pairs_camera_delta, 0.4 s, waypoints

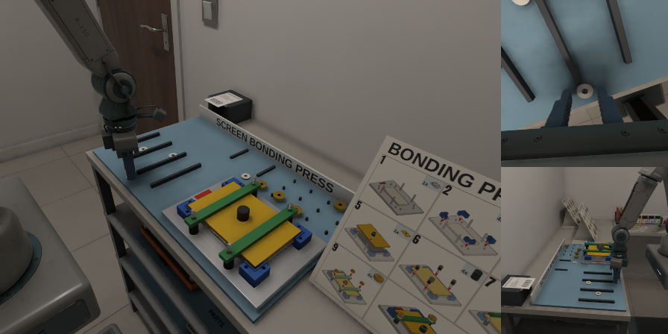R -304 7 767, -8 82 57, 44 54 -72, 35. Base. Camera 1323, 7 -81 -58

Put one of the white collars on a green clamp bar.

position x=-1 y=+9 z=+6 rotation rx=+0.1 ry=+0.0 rz=+0.0 | base forward=+0 left=+0 turn_left=+0.0
